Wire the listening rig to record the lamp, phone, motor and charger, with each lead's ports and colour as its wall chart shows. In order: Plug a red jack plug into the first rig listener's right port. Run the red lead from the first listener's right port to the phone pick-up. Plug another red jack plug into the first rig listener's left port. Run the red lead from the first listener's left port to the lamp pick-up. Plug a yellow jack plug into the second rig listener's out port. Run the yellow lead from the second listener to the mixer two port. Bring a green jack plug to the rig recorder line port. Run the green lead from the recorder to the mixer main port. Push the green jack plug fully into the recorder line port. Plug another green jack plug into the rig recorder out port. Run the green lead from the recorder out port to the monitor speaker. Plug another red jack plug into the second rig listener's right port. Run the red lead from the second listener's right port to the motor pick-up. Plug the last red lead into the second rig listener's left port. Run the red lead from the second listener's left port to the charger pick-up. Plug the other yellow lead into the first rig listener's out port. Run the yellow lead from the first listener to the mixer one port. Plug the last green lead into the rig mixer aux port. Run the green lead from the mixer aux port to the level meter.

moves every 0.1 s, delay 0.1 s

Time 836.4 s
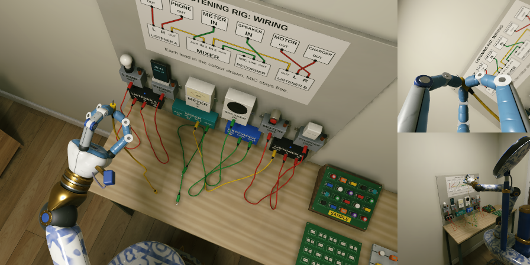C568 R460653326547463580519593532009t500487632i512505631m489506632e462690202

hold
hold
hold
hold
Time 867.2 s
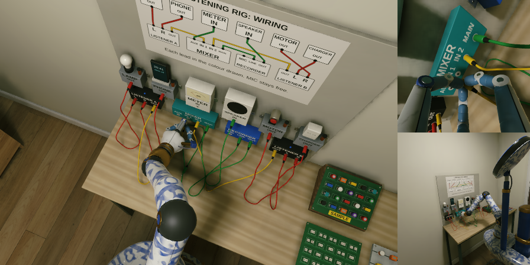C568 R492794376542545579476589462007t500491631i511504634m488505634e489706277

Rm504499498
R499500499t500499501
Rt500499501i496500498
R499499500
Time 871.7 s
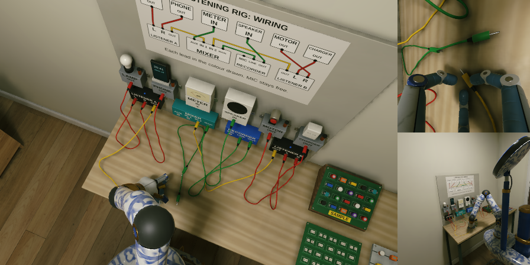C568 R469819324544583534434556450027t500479632i519510633m481511633e476700272

R503498497500513500500
R503499497500515500500
R503499496500515500500
R502499497500509500500
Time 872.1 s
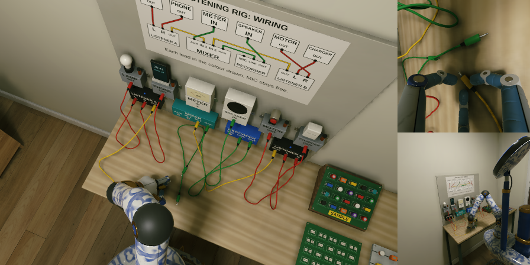C568 R470819322550583526426556463027t500479632i518510633m481511633e476701274

hold
hold
hold
R501503500500502500500t500503500i498499500m503499500
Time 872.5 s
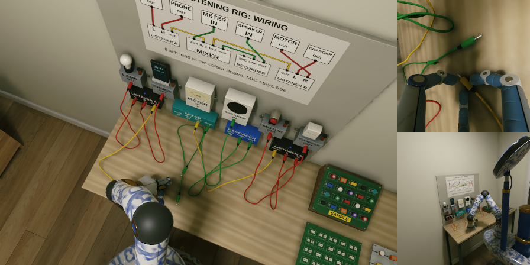C568 R471819322551583523424556467027t500479632i518510633m481511633e475702275

R501505500500504500500t500508500i493496500m508496500
R500504500t500501500i498499499m502499499
Rt500504498i494497497m506496496
Rt500507495i489495493m510494492
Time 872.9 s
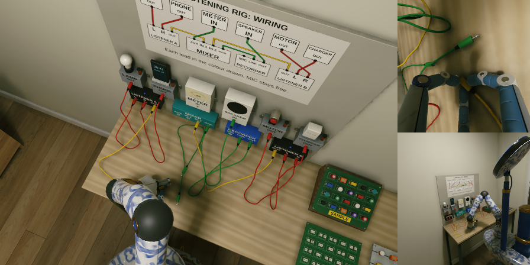C568 R471820321552583521423556469017t500483632i515507632m486508632e475703276

Rt500511494i486493491m514492491
Ri488495492m512494492
Rt500503499i487496492
Rt500501501i487496491m513496491
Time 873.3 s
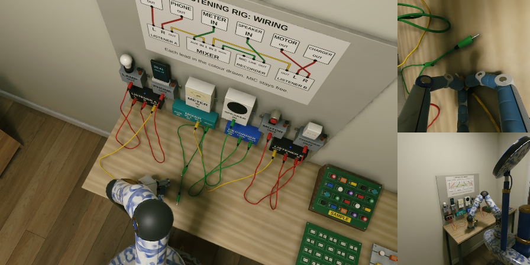C568 R471820321552583521423556469007t500491627i513504631m488504631e475703276

Rt500500502
Ri486496490
Rm514497490
hold
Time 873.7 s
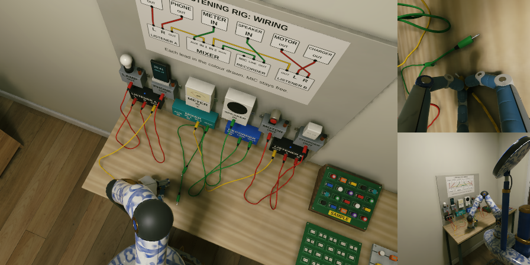C568 R471820321552583521423556469007t500492627i512504631m488504631e475703276

Rt500499502i486497489m514498490
R501495500t500499503
R501490500i485497489
R501485502500498500500m515498490
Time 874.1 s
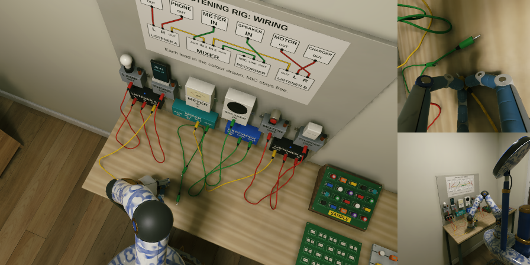C568 R471819321552583521423556469007t500491628i512504631m488504631e475702276

R502482505501497500500
R505480511503495500500t500501500m515499490
R507479519504491500500m515499489
R511478528506486501500i485497488
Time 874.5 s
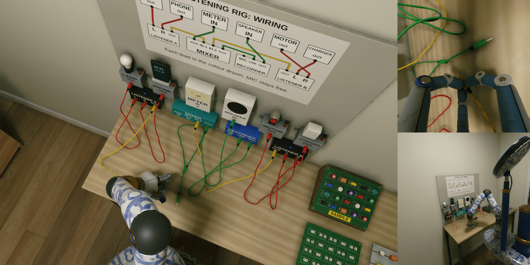C568 R472811325550582527425557466008t500490630i512504631m488504631e475698269

R515478536508482501500
R517478541510479501500e510493482
R518480544511477501500t500500501i484497488
R519483545511477501500m516499489
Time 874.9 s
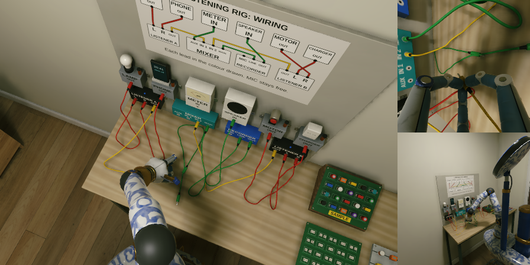C568 R479801343538579549435560453008t500490630i513504631m488505631e478694261

R519485545511477501500
R519488542509479501500i484498488
R518491538508483501500m514498490
R515494533506489501500m514497490
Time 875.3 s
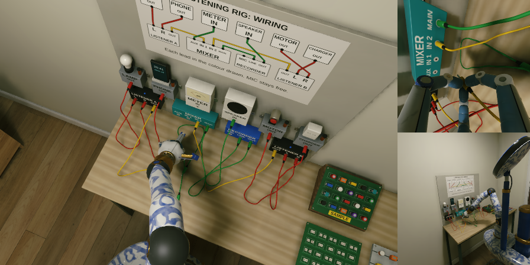C568 R486796362518571568451567443008t500490630i513504631m489507631e485695260

R512497527504493501500
R508498521503496500500m514496489
R507499516
R504500510
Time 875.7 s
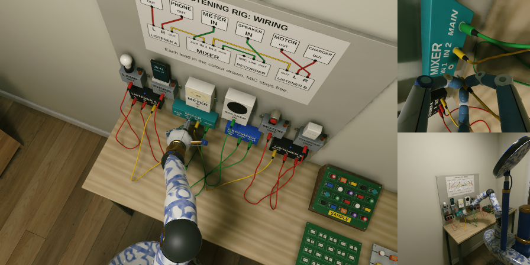C568 R491795374511568573456569442008t500490630i513504631m489507631e492701266

Ri483499488m514496490
hold
hold
R501500501502503500500
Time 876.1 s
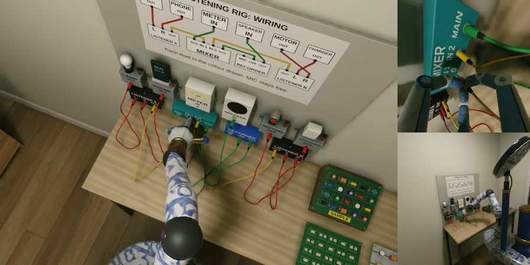C568 R492795375511567573456569443008t500490630i512504631m489507631e493701266

R502500503504505499500t500499500i484500489m513496490
R502500503504506498500
R501499503504507498500t500499501
Rm512497491
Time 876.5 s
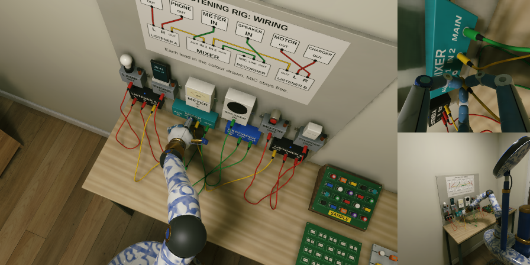C568 R492795376518564575454573450009t500489630i512505631m489506631e495703267

Ri486500490
Ri486499490
hold
hold
R500500501
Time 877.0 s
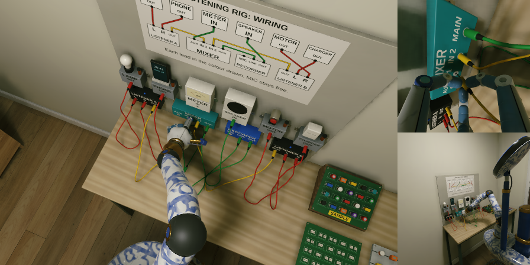C568 R493794376520562576453574452009t500488631i511506631m488506631e495703268

R500501503
R500501503
R500500502m513498491
hold
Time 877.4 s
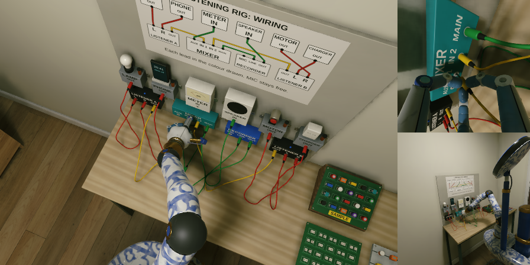C568 R493795377520562576453574452009t500488631i511506631m488506631e495704269

hold
R500500501
R499500501
R499500502
R501500503
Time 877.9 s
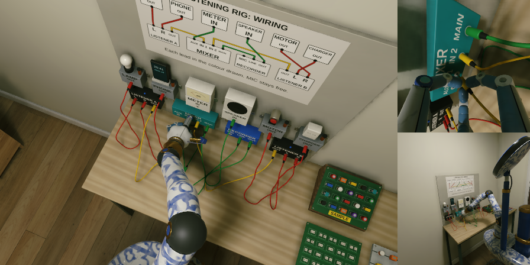C568 R492795378520562576453574452009t500488631i511506631m488506631e495704269

R502500503500499500500
R502500502500498500500
R502499501500498500500
Rt500504495i491495493m510495493
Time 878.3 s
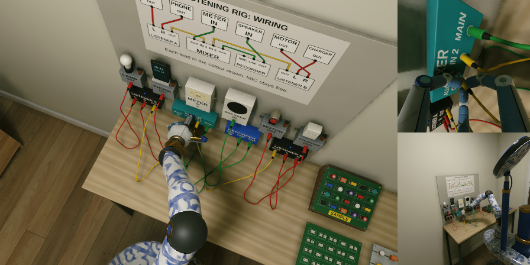C568 R493795379518563576454574451009t500488631i511506631m488507631e496704270

hold
Rt500503497
Rt500501500i490496493
hold
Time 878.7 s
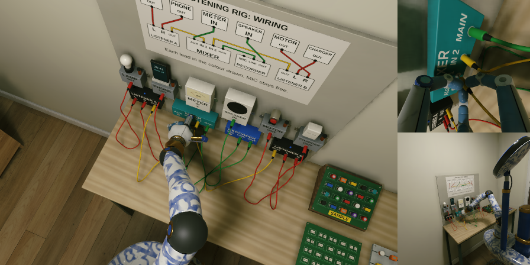C568 R493795379518563576454574450007t500491628i512505631m488506630e496704270

R500501500503501499500t500500501
R500502500508502497500i489497492
R500501501510502496500
R500499502508502497500t500500501
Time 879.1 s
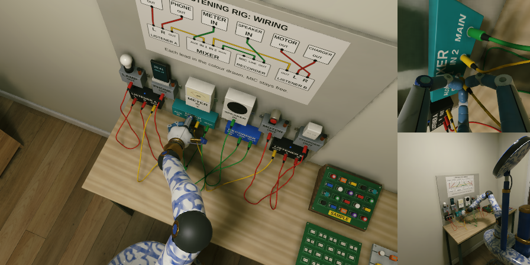C568 R493795379521556580456578457008t500490628i512505631m488506630e499706270

R500499502505501499500m511496493
R501499501503501499500
R501500502502501499500
R501500503
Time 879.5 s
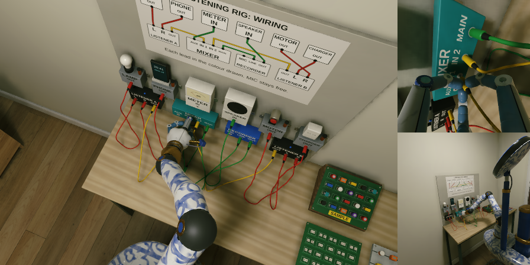C568 R493795379524550583457582463008t500490629i511505630m488505630e502709271

R502499504
Rm512498493
R502500503
R502502503m512498492
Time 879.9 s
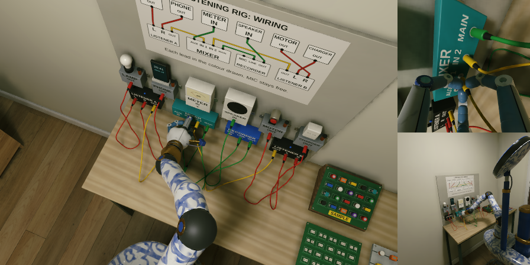C568 R493795380524550583457582463008t500490629i511506630m488505630e502709272

hold
R501501503i489497493
R501499503t500505498i489495494m511495494
hold
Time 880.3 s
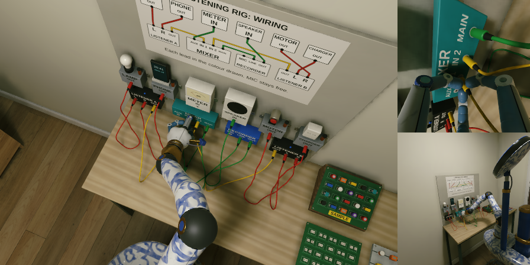C568 R493795380524550583457583463008t500490629i511506630m488505630e502710272

hold
hold
R502501501506497495500
R502501500512495491500t500501499i492496495m509496495
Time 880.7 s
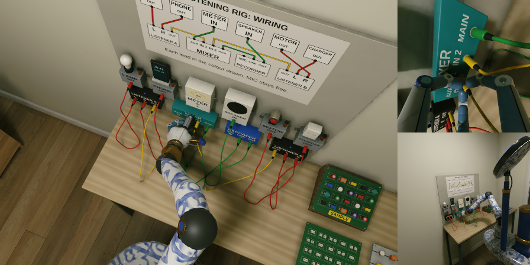C568 R493795380524548584458584464007t500491629i511506631m488505631e502710272

R501501500513497490500t500496501i498499499m503500499
R500501500512501489500t500492503i503502501m498503501
R500501500512502487500i504503502m497504502
R500502500510502485500i504503502m497504502
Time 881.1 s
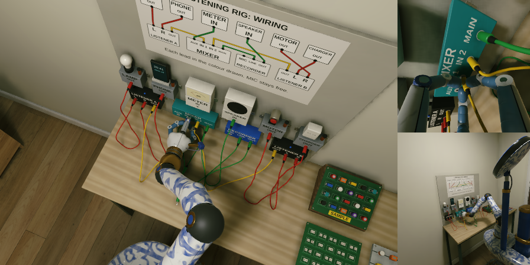C568 R493794380528528592474594479013t500486631i513507631m487506632e507716276

R500502500509503485500t500498501i504503502m497503501
R499503499507504487500m499501500
R499503499505504490500
R499501499504503494500
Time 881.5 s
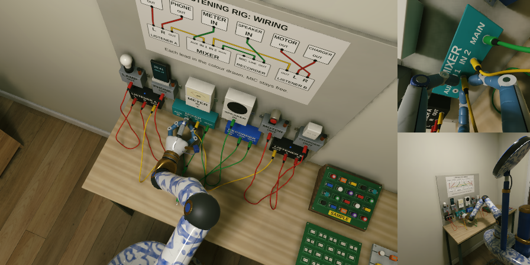C568 R493795380536511593493599491020t500483633i516510633m484509633e505723284

R500501499502501497500
hold
Ri500499500
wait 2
R500501501i499500500
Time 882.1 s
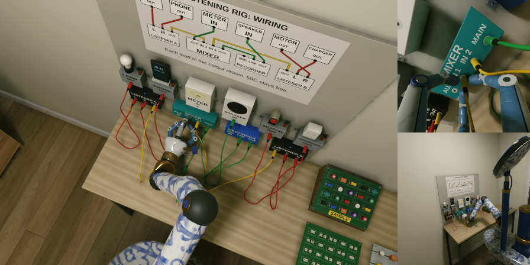C568 R493795380538507592497600494020t500482633i516509633m484509633e504725287

R500502501t500503500i497499500m503498500
R500501501t500505500i495497500m504497500
Rm504497500
Rt500504500i495497500m505497500
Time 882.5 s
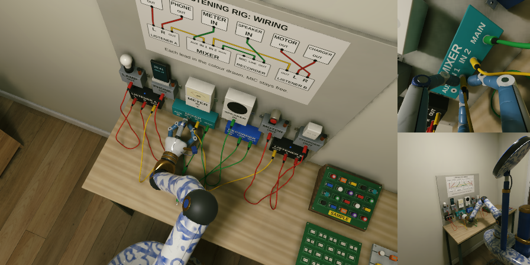C568 R493795380538507592497600494015t500485633i514508633m486508633e504726287

Rt500501499i497498498m503498498
Rt500509494i488493491m512494491
Rt500515489i480488482m519489482
Rt500517487i478487479m522488480
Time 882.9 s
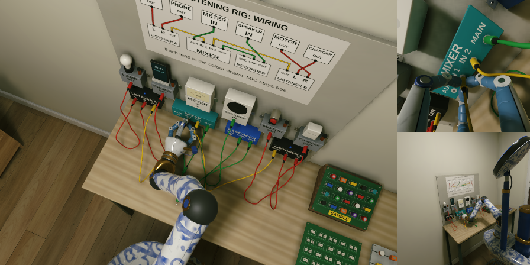C568 R493795380538507592497600494008t500488632i510506632m490506632e504726287

R500500500t500516488i479488480m520488481
R502501503i480488481m519489482
R504500507t500515489i480489482m518489483
R505500510t500514490i481490484m517489485
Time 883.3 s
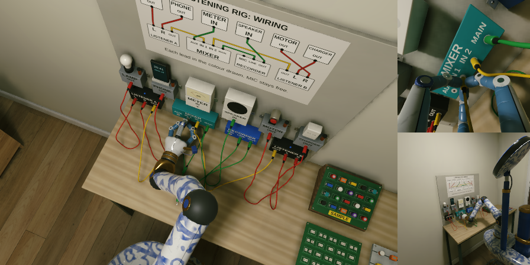C568 R493795380538507592497600494006t500488632i510505632m491506632e504726288

R506501512
R505501511
R503500506
R502500503t500515490i480489483m518489484
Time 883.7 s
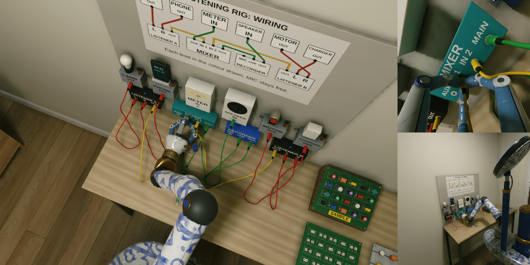C568 R494795382538507592497600494006t500488631i510505632m491506631e504727288

R501500499m519489483
R500500499
Ri481490483m518489484
Rt500514490i482490484m517490485
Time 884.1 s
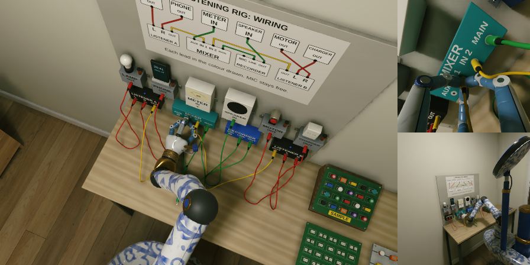C568 R494795382538507592497600494006t500488632i510505632m491506632e504726288

Rt500513491i482491486m516490486
Ri483491486m515491487
Rt500508494i488494491m510493491
Rt500500498i498500497m501499497
Rt500494500i505504500m494503500
Rt500493501i506505501m493504501
R500500499t500494501i506505501m493504501
Ri505503501m496502501
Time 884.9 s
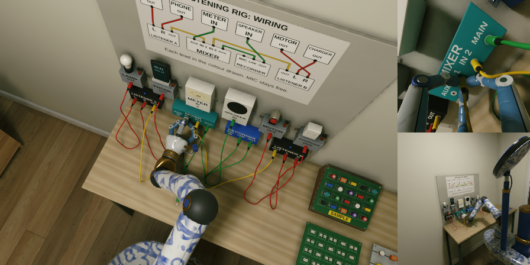C568 R494795382538507592497600494018t500482632i514508632m486508632e504726288

Rt500499500i504502501m499500501
Rt500501500
hold
hold
R498500495t500499500
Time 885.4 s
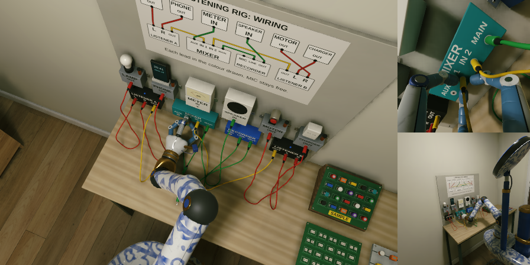C568 R494795382538507592497600494023t500481633i518511633m484509633e504726288

R496499489i501500500m499501500
R494496484
R492493481t500498500i501500500m498501500
R491490478
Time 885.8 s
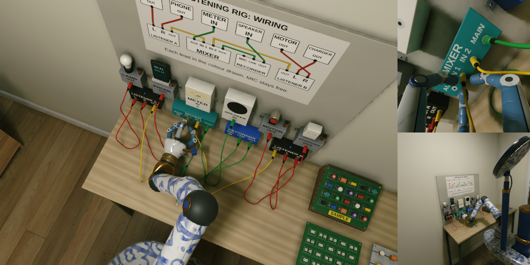C568 R492795377538507592497600494024t500480633i519511633m483510633e504725287

R490490476499500500500i500500499
R488488473495500502500
R487485469491500504500i499500500
R485482464488500505500
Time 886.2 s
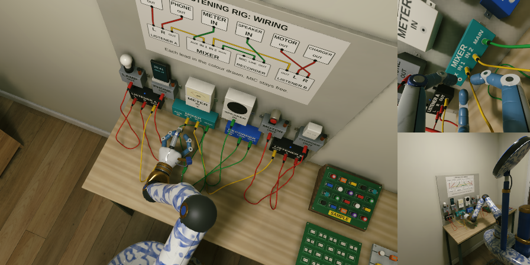C568 R488790367537510592496599490026t500479633i519511632m482510633e502717281

R484479462487500505500
R484478464487500505500
R486479467488500504500
R488482472490500504500
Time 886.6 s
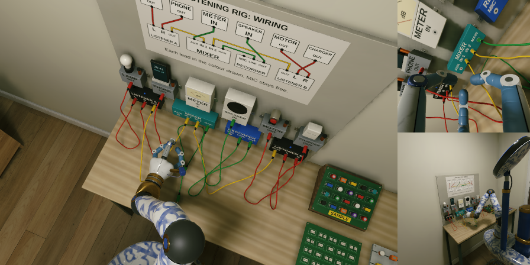C568 R481782351536529589488596473026t500479633i518511633m482510633e492698261

R490486479492500503500
R494493489494500502500
R498498496
hold
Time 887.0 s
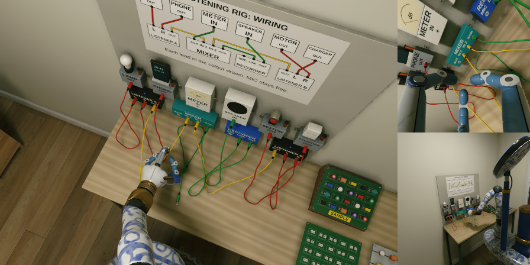C568 R477776341534541585484591463026t500479633i518511633m482510633e469687239

hold
hold
R499500502499499499500
R495502505497496498500
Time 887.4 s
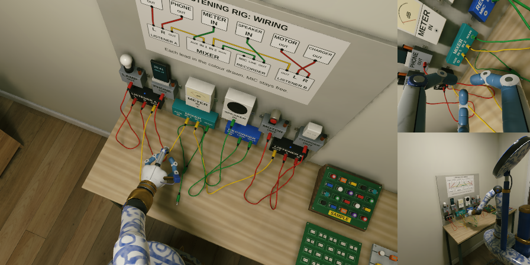C568 R477776341534541585484591462026t500479633i518511633m482510633e469687239

R490505510494491496500
R486507514490486494500e507501506
R482509517488480492500e506501506
R478510518486474490500
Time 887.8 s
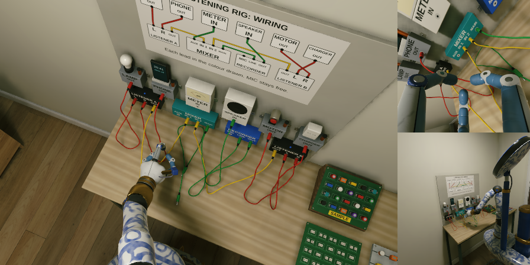C568 R473779345526547584495588452026t500479633i518511633m482510633e472688241

R477511518485469487500
R477512515485464484500
R478514511485458482500
R482516505486453481500
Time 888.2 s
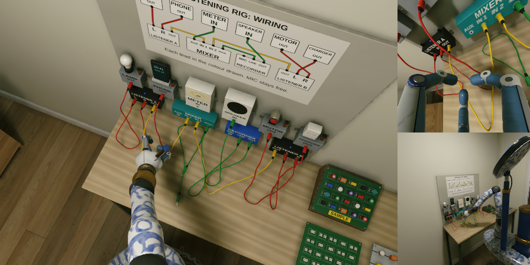C568 R462784353499563577536572441026t500479633i518511633m482510633e477689246

R489518498487450480500e514509521
R498519491488447480500e512510522
R506519483488445481500e510511524
R515519476488444483500e508511525
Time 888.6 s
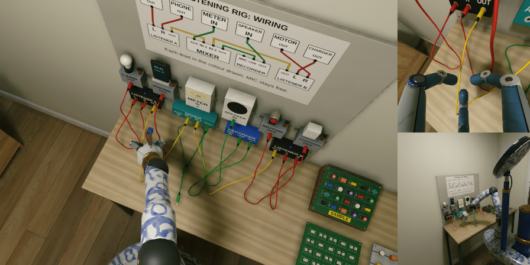C568 R456792351472581551587544478026t500479633i518511633m482510633e481693255

R524516471487445486500e505512525
R530512468486447489500e503513525
R535508466484450492500e501513525
R537502466483455495500e498513524
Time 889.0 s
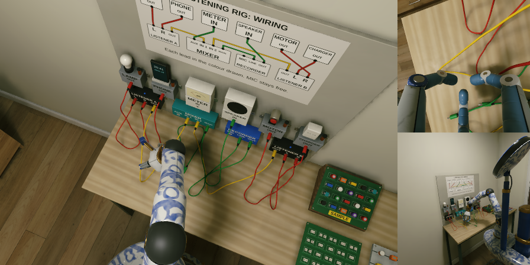C568 R465800338466594507584527547026t500479633i518511633m482510633e484697265

R536496468483460498500e497512521
R534491471483465500500e496511519
R529489476484472501500e496510517
R523488481486478501500e496509514
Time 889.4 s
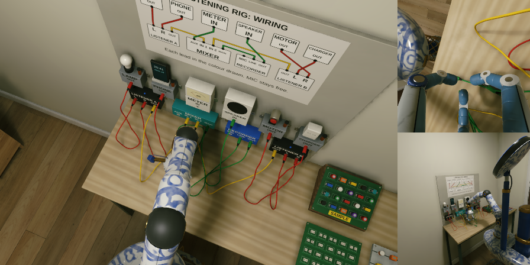C568 R481798323477591467543540581026t500479633i518511633m482510633e483702273

R517489486488485501500e496507511
R511492490491490501500e497506508
R506496495495495500500
R502498498
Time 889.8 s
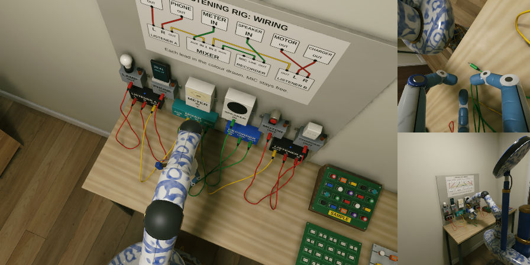C568 R489793316485584447522555581026t500479633i518511633m482510633e481705277

hold
hold
R500513501500499500500
R500527501
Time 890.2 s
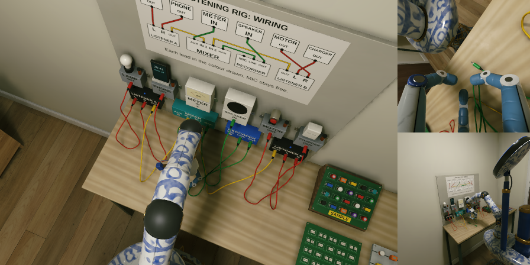C568 R489793315486583446521556580026t500479633i518511633m482510633e481705278

R500532500
R500530500
R500527500
R500522500
